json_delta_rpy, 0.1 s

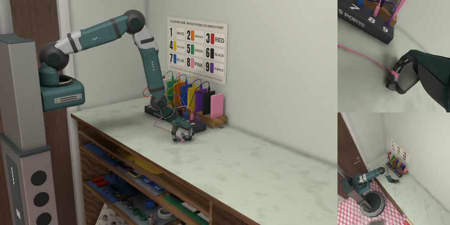R 555 -185 -5, -1 1 -100, 93 -38 -1, 7, tips 18 31 106, 18 63 107, 6 43 74. Base. Camera -549 -1573 732, 56 76 -32, 80 -60 -1

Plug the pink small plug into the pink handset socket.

{"arm": {"grip": 0.02}}
